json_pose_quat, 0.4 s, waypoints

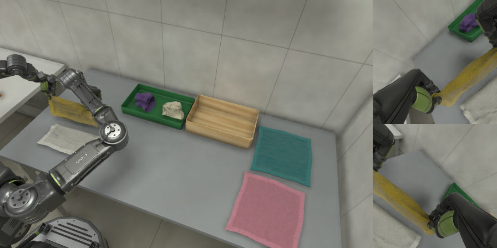R 537 -82 163, -17 0 -98, 98 9 -17, 2, tips 15 29 125, 21 47 124, 2 47 125, -13 47 121, -28 49 109. L 539 124 162, -18 2 -98, -98 11 18, 0, tips 16 -33 124, 21 -48 125, 3 -45 124, -13 -47 122, -28 -49 109. Base. Camera -123 -739 972, 64 18 -74, 31 -95 3
{"right": {"position": [0.537, -0.082, 0.163], "rotation": [0.063, -0.672, -0.736, 0.059], "gripper": 0.002, "thumb": [0.015, 0.029, 0.125], "index": [0.021, 0.047, 0.124], "middle": [0.002, 0.047, 0.125], "ring": [-0.013, 0.047, 0.121], "little": [-0.028, 0.049, 0.109]}, "left": {"position": [0.539, 0.124, 0.162], "rotation": [0.063, 0.663, -0.743, -0.067], "gripper": 0.000, "thumb": [0.016, -0.033, 0.124], "index": [0.021, -0.048, 0.125], "middle": [0.003, -0.045, 0.124], "ring": [-0.013, -0.047, 0.122], "little": [-0.028, -0.049, 0.109]}, "base": [0.000, 0.000, 0.000]}

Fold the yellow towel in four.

{"right": {"position": [0.535, -0.081, 0.163], "rotation": [0.063, -0.672, -0.736, 0.060], "gripper": 0.000, "thumb": [0.019, 0.065, 0.109], "index": [0.019, 0.029, 0.115], "middle": [0.005, 0.038, 0.120], "ring": [-0.013, 0.047, 0.122], "little": [-0.028, 0.050, 0.109]}, "left": {"position": [0.537, 0.126, 0.163], "thumb": [0.019, -0.065, 0.109], "index": [0.018, -0.029, 0.115], "middle": [0.005, -0.038, 0.120], "little": [-0.028, -0.050, 0.109]}}
